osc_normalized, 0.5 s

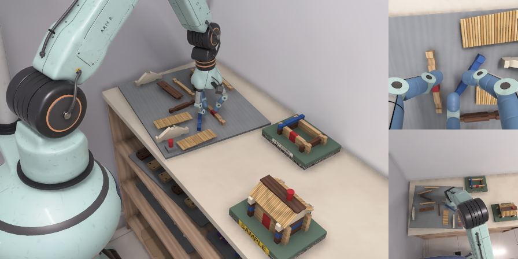R 482 119 71, 6 -5 -100, -76 65 -8, 28, tips 0 -24 147, 19 11 147, -18 11 147. Base. Camera -150 -731 828, 44 65 -63, 83 -56 0

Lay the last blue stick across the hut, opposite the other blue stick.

[-0.127, 0.138, -0.129, 0.011, -0.001, 0.082, 1.00, 0.000, 0.062, -0.023, -0.062, -0.034, -0.034, 0.060, -0.037, -0.035, 0.000, 0.000, 0.000]
